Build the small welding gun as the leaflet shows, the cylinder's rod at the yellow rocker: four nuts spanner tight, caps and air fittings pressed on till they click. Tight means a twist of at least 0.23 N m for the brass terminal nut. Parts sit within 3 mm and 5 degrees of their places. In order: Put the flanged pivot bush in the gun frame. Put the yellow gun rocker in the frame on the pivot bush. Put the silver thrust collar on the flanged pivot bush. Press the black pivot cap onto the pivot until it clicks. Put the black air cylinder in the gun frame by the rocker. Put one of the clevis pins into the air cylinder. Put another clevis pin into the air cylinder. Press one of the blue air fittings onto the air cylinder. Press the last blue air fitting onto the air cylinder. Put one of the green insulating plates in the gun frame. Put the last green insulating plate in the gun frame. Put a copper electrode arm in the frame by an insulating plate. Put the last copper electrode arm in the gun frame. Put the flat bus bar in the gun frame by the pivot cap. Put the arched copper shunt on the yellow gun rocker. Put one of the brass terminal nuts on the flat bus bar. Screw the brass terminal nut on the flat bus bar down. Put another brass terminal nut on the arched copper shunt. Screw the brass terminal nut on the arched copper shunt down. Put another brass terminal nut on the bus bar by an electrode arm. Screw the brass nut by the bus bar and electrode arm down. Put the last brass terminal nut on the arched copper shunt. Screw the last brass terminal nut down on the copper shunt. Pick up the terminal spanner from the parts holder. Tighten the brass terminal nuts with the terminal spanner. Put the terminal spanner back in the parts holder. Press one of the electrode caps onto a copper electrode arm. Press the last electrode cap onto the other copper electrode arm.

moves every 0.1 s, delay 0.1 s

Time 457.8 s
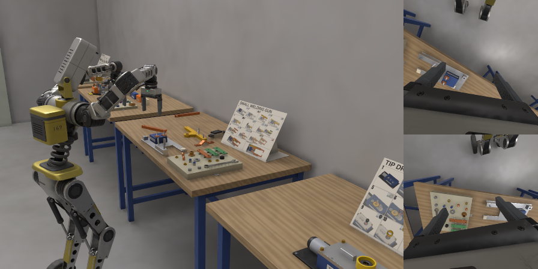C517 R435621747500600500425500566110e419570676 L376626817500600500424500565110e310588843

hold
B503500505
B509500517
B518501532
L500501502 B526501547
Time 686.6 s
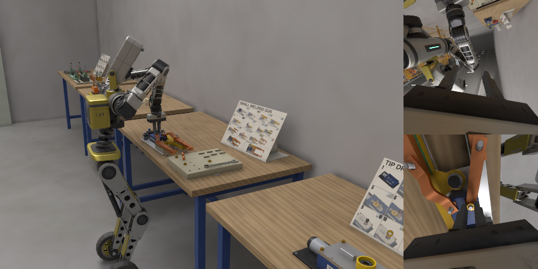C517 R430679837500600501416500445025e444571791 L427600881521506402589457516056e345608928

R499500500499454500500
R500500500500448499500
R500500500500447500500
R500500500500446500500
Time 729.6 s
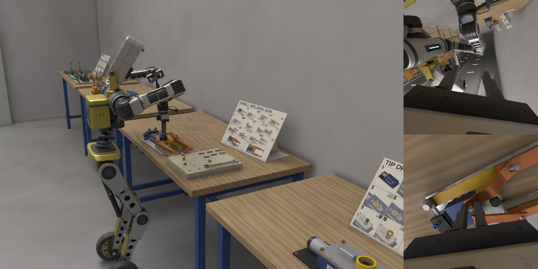C517 R440679843500600500531500405016e465595782 L427600881521506402589457516056e345608928

hold
R499499500500517501508
R499499500500535501500
R499499500500540500500
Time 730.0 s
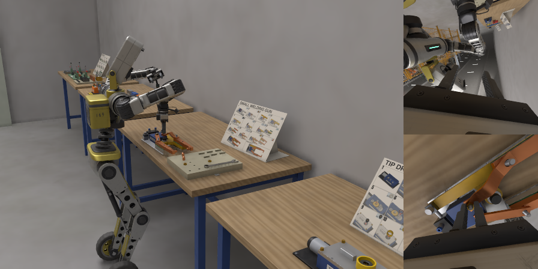C517 R440679843500600500505500400017e465594782 L427600881521506402589457516056e345608928

R499499500500538500500e495490503
R500499500500524500508
R501499500500509500500
R500500499500502500508
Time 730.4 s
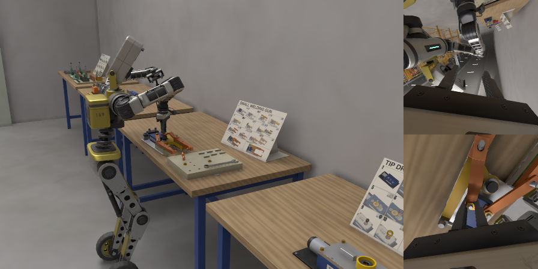C517 R440679844500600500469500405018e463592783 L427600881521506402589457516056e345607928

hold
R500500499500500500510
R500500499500500500508
R501497500
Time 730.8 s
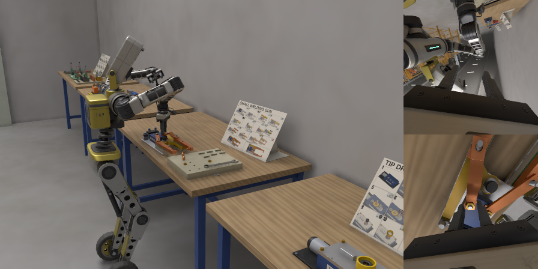C517 R440679843500600500469500405027e463592783 L427600881521506402589457516056e345607928

R501484498500498500500
R502472494500496500500
R507476482500491500500
R511488470499485500500
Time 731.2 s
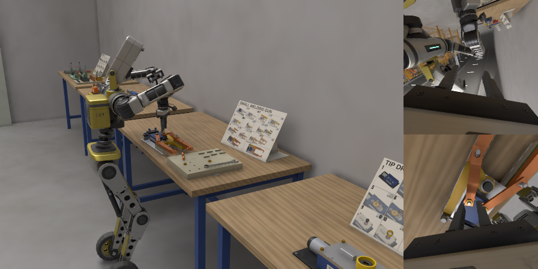C517 R441670839500600500476500403026e464587777 L427600881521506402589457516056e345607928

R513496466500482500500
R513499465500481500505
R512500465499481500500
R512502465499482500500
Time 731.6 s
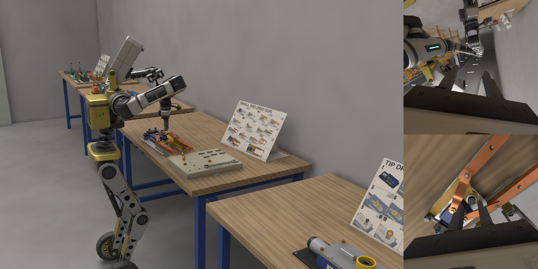C517 R447669824500600500505500400031e468588760 L427600881521506402589457516056e345607928

R513503465500482500500
R512504465500482500500
R512504465500481500500
R512504465499481500500e496505462
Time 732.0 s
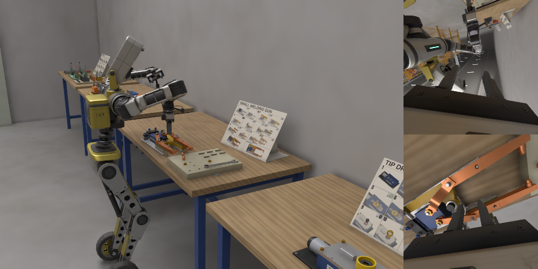C517 R453671806500600501536501407031e469591742 L427600881521506402589457516056e345607928

R512504465499482500500e493505463
R512504466500482500500
R512504465500482500500
R512504465499481499500
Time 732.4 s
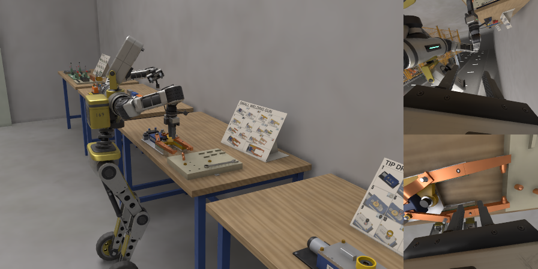C517 R458673793500600501557501418031e465595724 L427600881521506402589457516056e345608928

R512504465499481500500
R512504466500482500500
R512504466500482500500
R512504465499481500500
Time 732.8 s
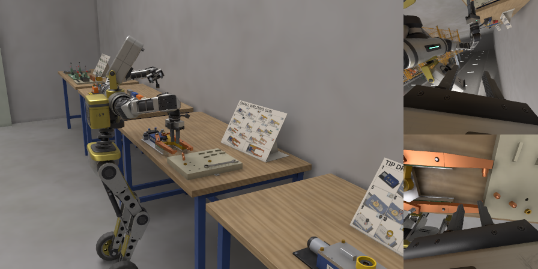C517 R463674777500600501578501438031e457602707 L427600881521506402589457516056e345607928

R513504465499481500500
R513504465500482500500
R512504465500482499500e473524474
R512504465500481499500e473523478
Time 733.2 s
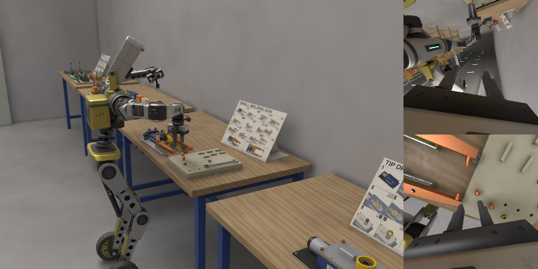C517 R469676762500600501592500462031e445611694 L427600881521506402589457516056e345608928

R512505465499481500500
R512505465499481500500
R512506465499481500500
R512507465500482500500
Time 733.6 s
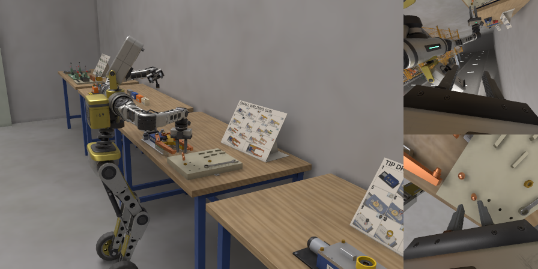C517 R474678746500600500600500490031e434619687 L427600881521506402589457516056e345608928

R511508467500483500500
R509508471500484500500
R506505482499490500500
hold
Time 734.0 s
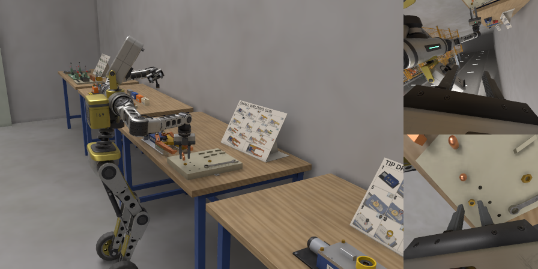C517 R478682734499600500599501512031e427622684 L427600881521506402589457516056e345608928

hold
R500499501500500499500
hold
R500500500
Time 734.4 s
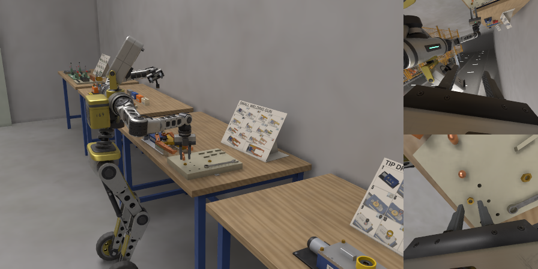C517 R478681734500600500599500512031e427622684 L427600881521506402589457516056e345608928

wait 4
R500501500
hold
hold
hold
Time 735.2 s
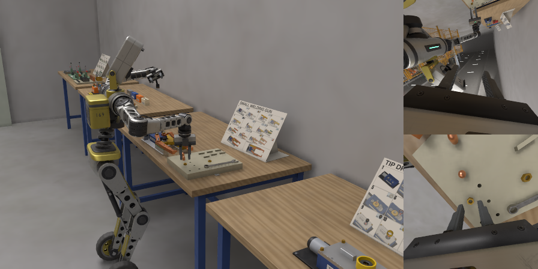C517 R478682734500600500599500512031e427622683 L427600881521506402589457516056e345608928

R500507500
R500515501501499501500
R500518500
R499516500
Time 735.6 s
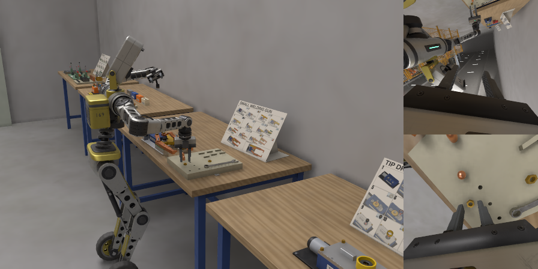C517 R478687734499600501599501513031e428622684 L427600881521506402589457516056e345608928

R499509500
hold
hold
R500500500500500500469
hold
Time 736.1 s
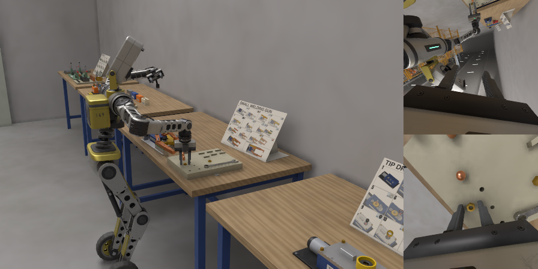C517 R478689734499600501599500513031e428622684 L427600881521506402589457516056e345608928

hold
hold
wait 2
R498488505500495500500
R496477512500488500500
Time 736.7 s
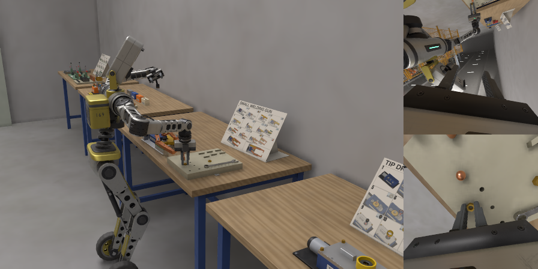C517 R478689734499600501599501514016e428621684 L427600881521506402589457516056e345608928

R493476521500480500500
R490482528500473500500
R488489531500469500500
R488494532500469500500
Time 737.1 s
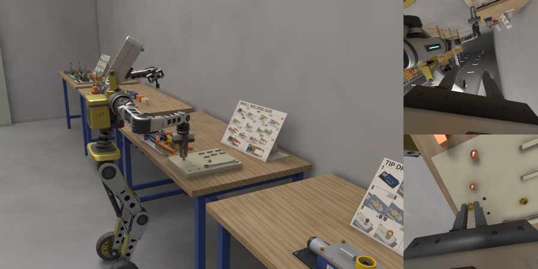C517 R474679746500600500586500552016e434619686 L427600881521506402589457516056e345608928

R488496532500469500500
R488496531500469500500
R488496531500469500500e524487517
R488497532500470501500e526483520
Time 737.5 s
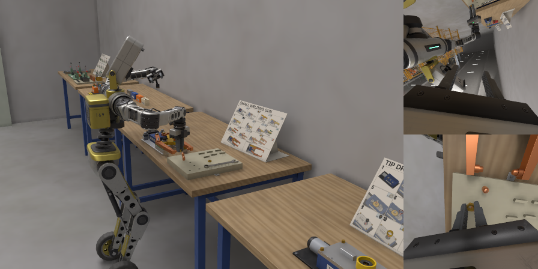C517 R469677758500600500557500582016e444614693 L427600881521506402589457516056e345607928

R488497532501470501500
R488496531501469500500
R488496531500469500500
R488497531500470500500
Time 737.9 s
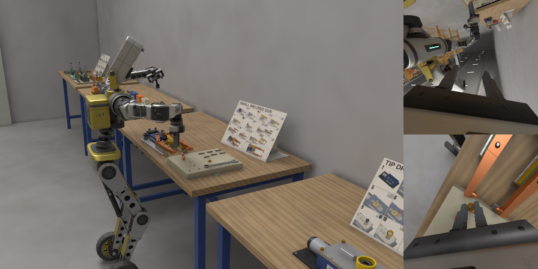C517 R464676772500600500512500599016e456608704 L427600881521506402589457516056e345608928

R487497531501470500500
R486496530501469500500
R484496529500469500500e518488533
R482497528500469500500e516488535
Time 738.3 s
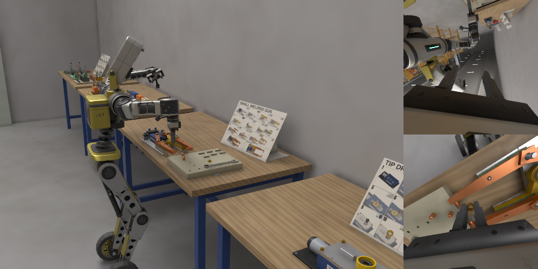C517 R457674786500600500465500594016e464603718 L427600881521506402589457516056e345608928

R481497527500470500500
R480497527500470501500
R479497525500469501500
R477497523500469500500
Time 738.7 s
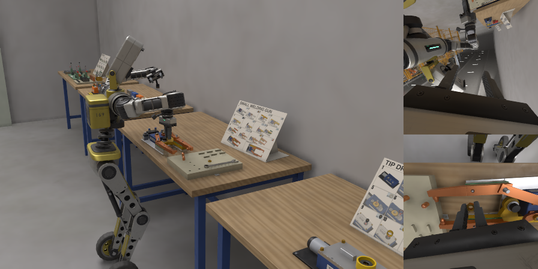C517 R449673798500600499426500567016e470600734 L427600881521506402589457516056e345607928

R475498522501470500500e505494536
R475499521501471500500
R479502517500475500500
R484505513500481501500
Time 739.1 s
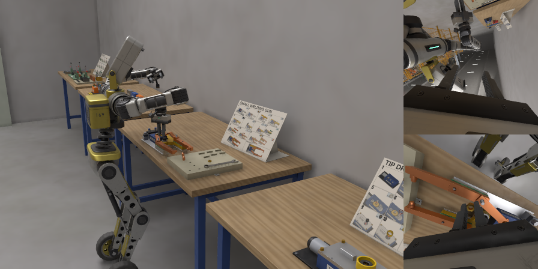C517 R437673808501600499403501524016e472599749 L427600881521506402589457516056e345608928

R491503507500489501500
R497501502
hold
R500500500500500500500
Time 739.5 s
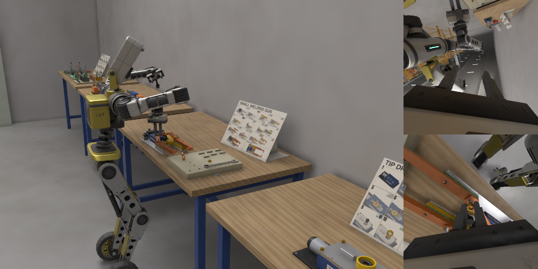C517 R434674810500600499401500514016e472600752 L427600881521506402589457516056e345608928

hold
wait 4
R500505500
R500509500
R500509500501500500500
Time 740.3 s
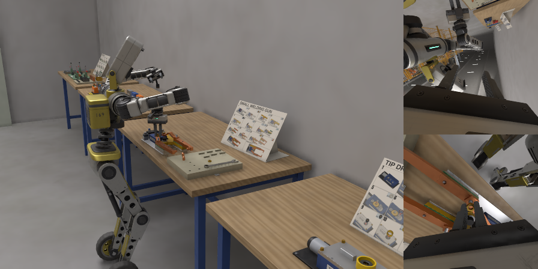C517 R434675810500600499401500514016e473601753 L427600881521506402589457516056e345608928

R500508500
R500507499
R500506500
hold
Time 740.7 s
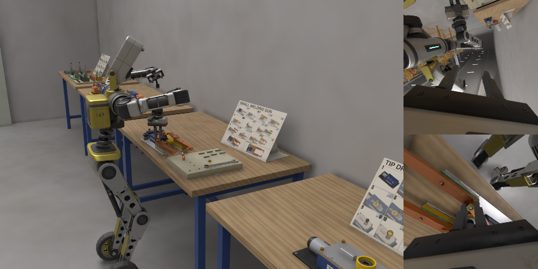C517 R435678810500600500401500514016e473603753 L427600881521506402589457516056e345608928

R499502500
hold
hold
R499502500500522500500e500498501
R499502500500545500500
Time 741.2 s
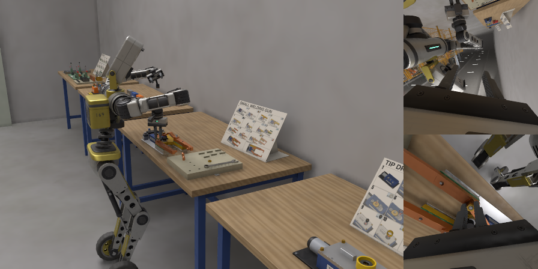C517 R435679810500600500404500527016e473602753 L427600881521506402589457516056e345608928

R500502500500552500500
R500502500500553500500e500499501
R500502500500554500500
R500502499500554500500
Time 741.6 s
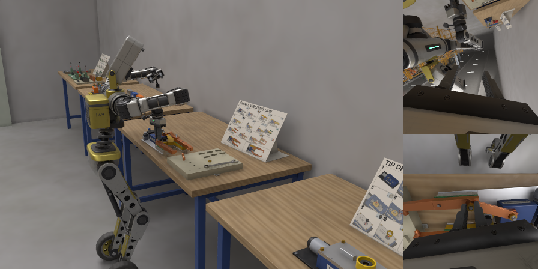C517 R434679810500600500452500588016e473602754 L427600881521506402589457516056e345608928

R500502499500553500500e500499500
R500502499500553500500
R500502499500554500500
R500502499500554500500e500499500
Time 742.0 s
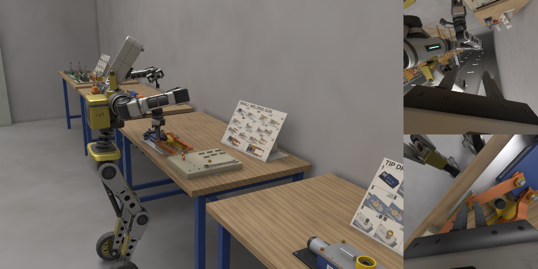C517 R434679811500600500531500595016e473602754 L427600881521506402589457516056e345608928

R500501499500554500500
R500501499500553500500
R500501499500553500500e500499500
R500501498500554500500
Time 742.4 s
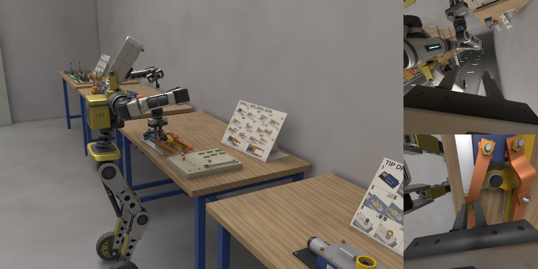C517 R435679811500600500590500544016e473601754 L427600881521506402589457516056e345608928

R500501498500554500500
R499501498500553500500e499497501
R499501498500553500500
R499501498500554500500
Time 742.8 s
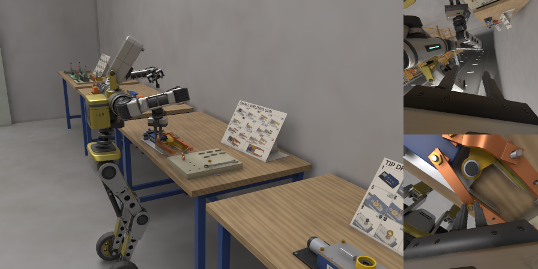C517 R435679811500600500594500465016e473600754 L427600881521506402589457516056e345607928

R499501498500554500500e499498501
R499501498500553500500
R499501499500553501500
R499501499500554501500e499497501
